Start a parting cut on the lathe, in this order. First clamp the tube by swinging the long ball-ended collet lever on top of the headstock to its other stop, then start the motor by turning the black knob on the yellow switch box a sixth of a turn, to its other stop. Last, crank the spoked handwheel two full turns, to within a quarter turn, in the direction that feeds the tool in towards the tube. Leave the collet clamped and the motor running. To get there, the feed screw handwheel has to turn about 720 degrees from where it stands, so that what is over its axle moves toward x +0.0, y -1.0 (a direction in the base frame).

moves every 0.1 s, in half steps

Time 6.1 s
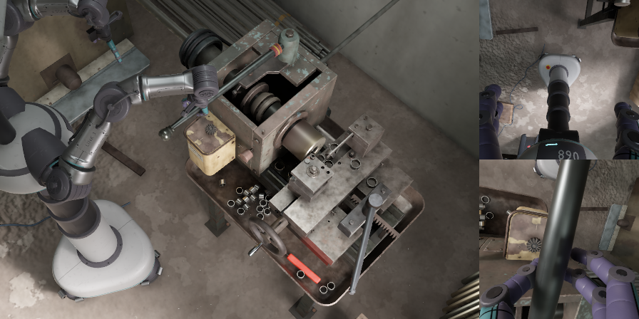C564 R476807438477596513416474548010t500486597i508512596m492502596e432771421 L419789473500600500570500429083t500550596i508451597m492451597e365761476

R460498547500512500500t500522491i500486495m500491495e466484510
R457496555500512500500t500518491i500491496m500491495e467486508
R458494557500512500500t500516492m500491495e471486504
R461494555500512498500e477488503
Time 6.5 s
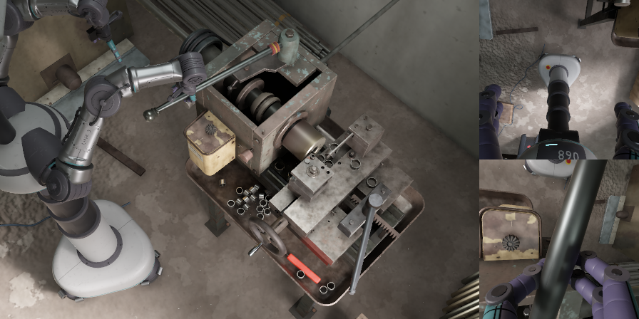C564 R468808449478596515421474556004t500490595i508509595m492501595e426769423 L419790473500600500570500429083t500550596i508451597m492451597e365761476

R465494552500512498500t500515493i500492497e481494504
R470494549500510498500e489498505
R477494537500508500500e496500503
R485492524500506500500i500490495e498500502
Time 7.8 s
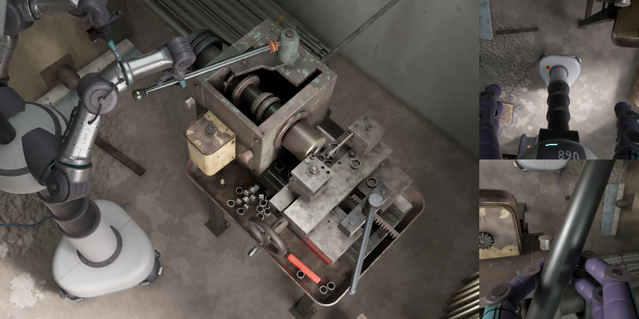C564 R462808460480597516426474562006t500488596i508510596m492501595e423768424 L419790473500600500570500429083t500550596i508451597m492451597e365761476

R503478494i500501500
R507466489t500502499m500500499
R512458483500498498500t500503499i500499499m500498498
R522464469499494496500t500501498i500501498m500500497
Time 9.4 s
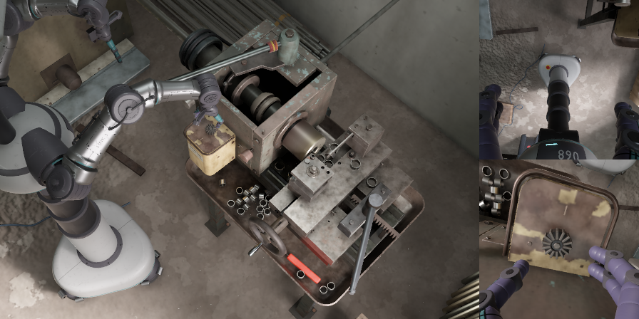C564 R486840447499600501410499544046t500471596i508528597m492528597e436782426 L419790473500600500570500429083t500550596i508451597m492451597e365761475

R501532504498498498500
R502516502
R500504500
hold
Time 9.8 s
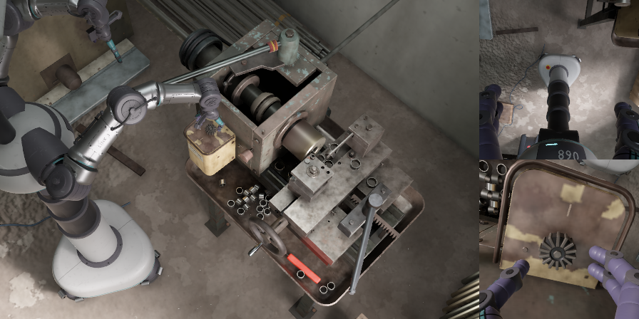C564 R486844447500600500410500543046t500471596i508528597m492528597e437785427 L419790473500600500570500429083t500550596i508451597m492451597e365761475

hold
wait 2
R500508500t500504500i500496500m500496500
R500516500t500505500i500495500m500495500
R500520500t500505500i500495500m500495500
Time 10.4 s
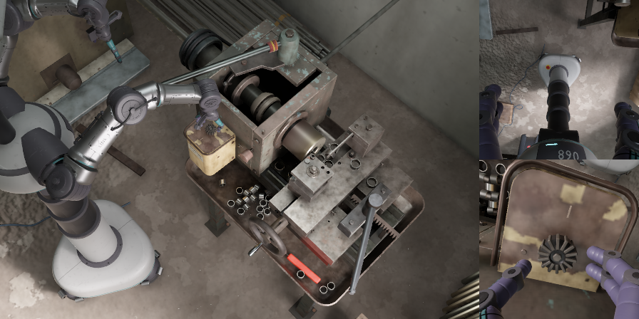C564 R486846447500600500410500543041t500474596i508526597m492525597e437786427 L419790473500600500570500429083t500550596i508451597m492451597e365761475

R500520500t500505500i500495500m500495500
R500518500t500505500i500495500m500495500
R500514500t500505500i500495500m500495500
R498508500t500505500i500495500m500495500
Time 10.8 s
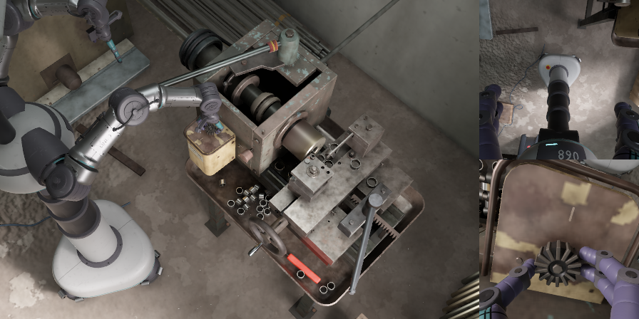C564 R486850447500600500410500543030t500479596i508520597m492520597e438788427 L419790473500600500570500429083t500550596i508451597m492451597e365761475

R498504500t500499500i500495500m500495500
R498502500500502500500t500504499i500497499m500498499
Rt500515495i500491497m500492497
R500502498500502500500t500524490i500485495m500486495
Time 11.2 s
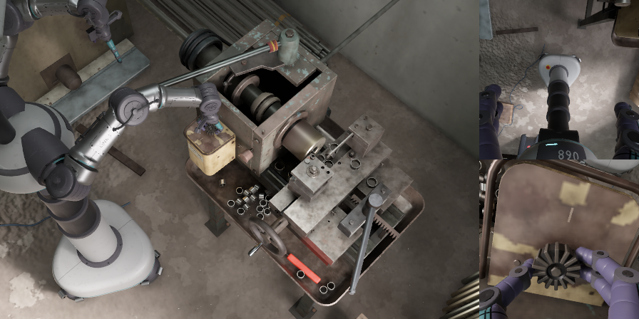C564 R486850448500600500410500544027t500479596i508518596m492517596e438788428 L419790473500600500570500429083t500550596i508451597m492451597e365761475

R500500498500506500500t500526488i500483494m500483494
R498500500500522500500i500482494
R498500500500544500500t500524489
R498500500500568500500
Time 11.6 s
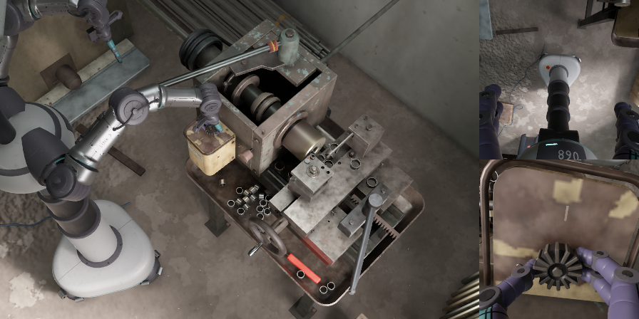C564 R486851447500600500418500558025t500481595i508517596m492516596e438789428 L419790473500600500570500429083t500550596i508451597m492451597e365761476

R498500500500586500500
R498500500500594500500
R496500499500592500500e497504506
R496500499500576500500
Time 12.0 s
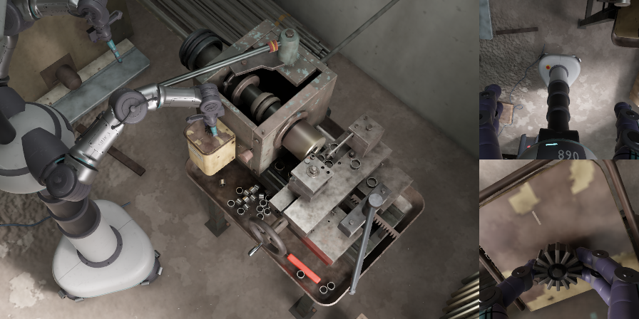C564 R486851447500600500470500595025t500481595i508517596m492516596e436790430 L419790473500600500570500429083t500550596i508451597m492451597e365761476

R496500499500558500500
R496500499500540500500
R496500501500524500500
R496500501500512500500
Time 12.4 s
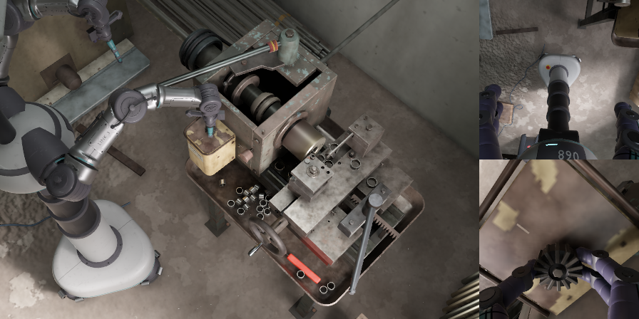C564 R487851447500600500500500600025t500481595i508517596m492516596e436791430 L419790473500600500570500429083t500550596i508451597m492451597e365761476

hold
hold
hold
hold
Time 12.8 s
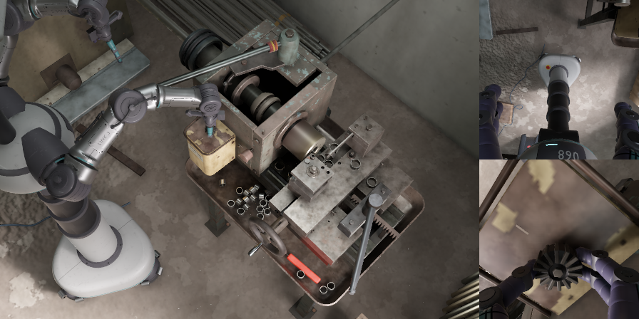C564 R487851447500600500502500600025t500481595i508517596m492516596e436791430 L419790473500600500570500429083t500550596i508451597m492451597e365761476

R498498500500500500500
hold
hold
hold
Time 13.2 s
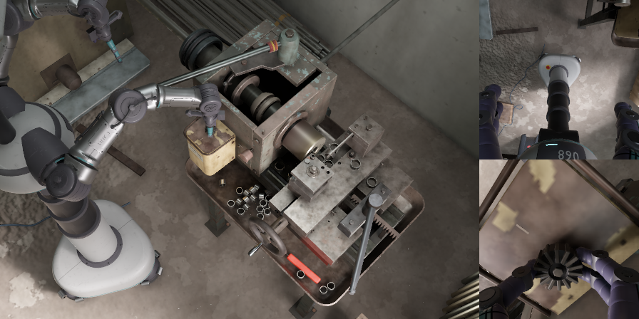C564 R487851447500600500501500600025t500481595i508517596m492516596e436791430 L419790473500600500570500429083t500550596i508451597m492451597e365761476

hold
R498498500500500500500
hold
hold
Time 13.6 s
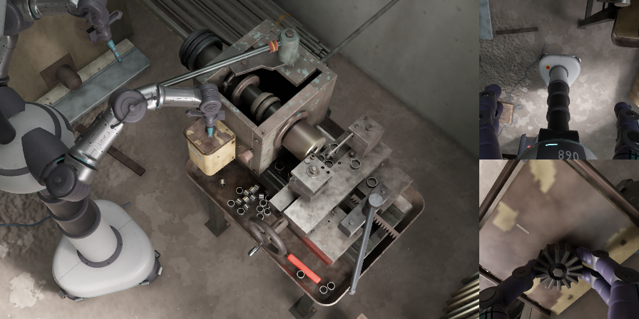C564 R487851447500600500501500600025t500481595i508518596m492516596e436791430 L419790473500600500570500429083t500550596i508451597m492451597e365761476

hold
Rt500516494i500488496m500489497
R496500501500504500500t500504499i500497499m500497499
Rt500499500i500501500m500501500
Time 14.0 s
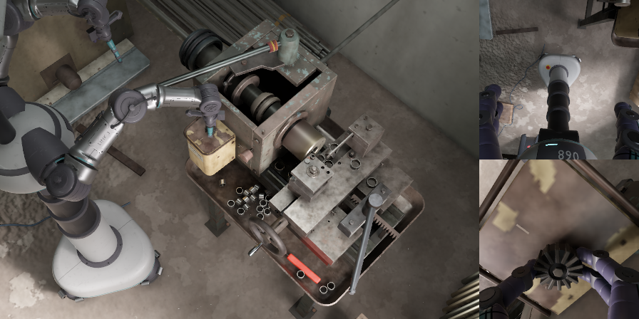C564 R487851447500600500502500600026t500480595i508518596m492517596e436791430 L419790473500600500570500429083t500550596i508451597m492451597e365761476

hold
Ri500501500
Rt500500499i500501500m500501500
Rt500497500i500504500m500503500
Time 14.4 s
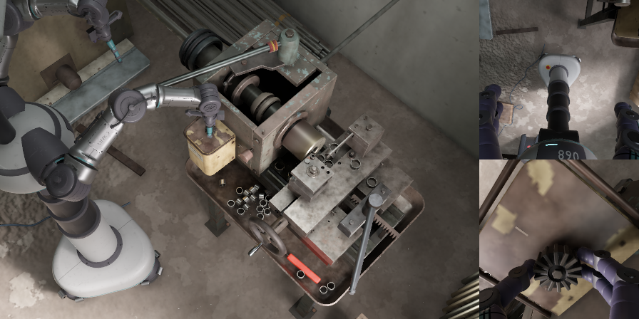C564 R486851447500600500502500600030t500478595i508519596m492519596e436791430 L419790473500600500570500429083t500550596i508451597m492451597e365761476

Rt500496500i500504500m500505500
Rm500504500
Rt500499500i500503500m500503500
R500496500
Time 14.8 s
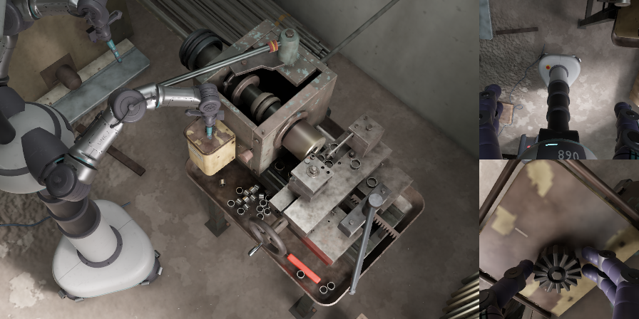C564 R486851447500600500503500600037t500475595i508523596m492523596e436791430 L419790473500600500570500429083t500550596i508451597m492451597e365761476

R500492500m500502500
R500486498t500500501
R501480496m500501501
R501476490496498498500
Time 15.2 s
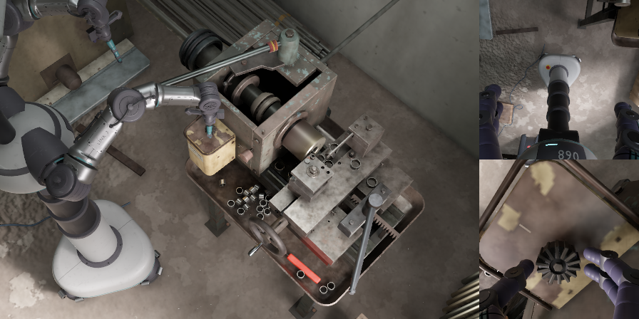C564 R486848447500600500503500600039t500474596i508524596m492525596e435789430 L419790473500600500570500429083t500550596i508451597m492451597e365761476

R506478472491492493500
R512488453483486488500
R519504430474480483500
R525516413467474478500
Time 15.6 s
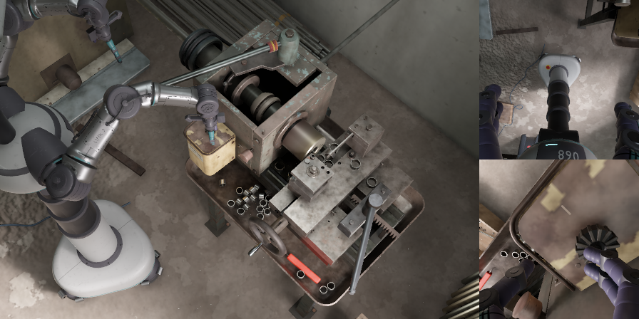C564 R489845437510599489493512599039t500475596i508525596m492525597e433787431 L419790473500600500570500429083t500550596i508451597m492451597e365761476

R527526399463472473500i500500501
R530530395461470471500
R528530393461470471500e499514506
R528528393461470471500e508516501
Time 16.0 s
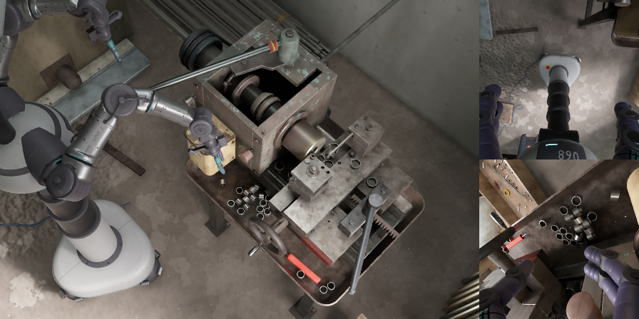C564 R496851415534588467478541588039t500475596i508525597m492525597e431789433 L419790473500600500570500429083t500550596i508451597m492451597e365761476

R528530393459468471500e519522496
R528530393459468471500
R530532393461470471500
R530530391461470471500
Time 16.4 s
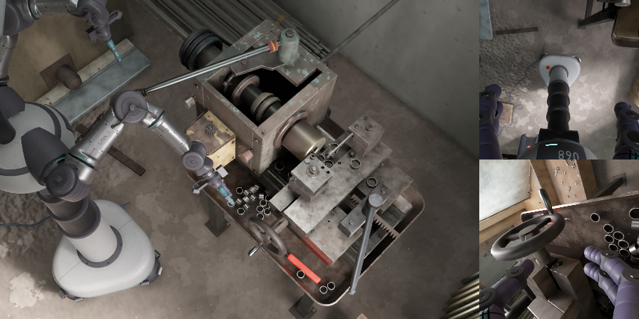C564 R502858392559567455472570566039t500475596i508525597m492525597e438795430 L419790473500600500570500429083t500550596i508451597m492451597e365761476

R530530391461470471500
R530530391461470471500
R530530393461468471500
R527528397463470471500
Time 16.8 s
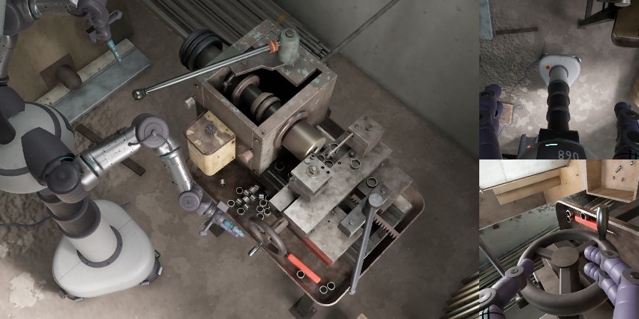C564 R509864368581539456477590537039t500475596i508525597m492525597e450809419 L419790473500600500570500429083t500550596i508451597m492451597e365761476

R524526406467472474500e520612436
R520520422473478478500e505600442
R515514445480484485500
R508508467487490490500
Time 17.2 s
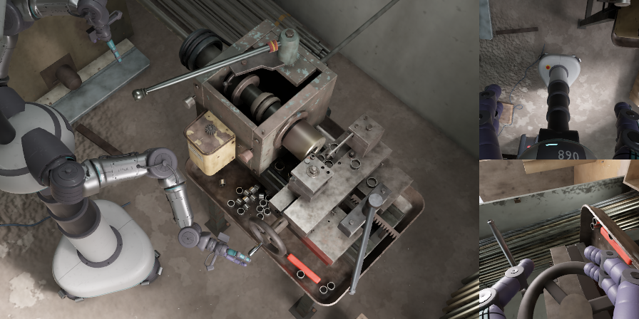C564 R514869351592517464487598514039t500475596i508525597m492525597e453829407 L419790473500600500570500429083t500550596i508451597m492451597e365761476

R504504484
hold
R500500500500500500500
hold
